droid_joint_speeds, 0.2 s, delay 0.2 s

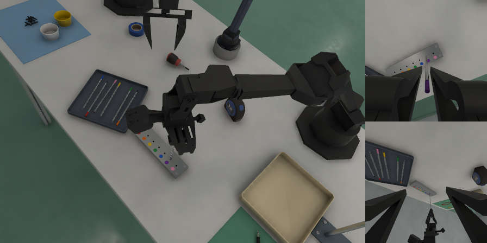R joints 63 2 106 -17 40 28, 307 -72 170, 41 40 -82, -70 71 -1, 66. L joints 36 45 39 0 96 -1, 505 144 129, 0 0 -100, 61 79 0, 13. Camera 785 295 713, -48 -25 -84, -63 77 14

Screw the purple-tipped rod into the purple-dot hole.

[0.00, 0.00, 0.00, 0.00, 0.00, 0.00, 0.00, -0.01, 0.03, -0.06, 0.00, 0.03, 2.11, 0.80]
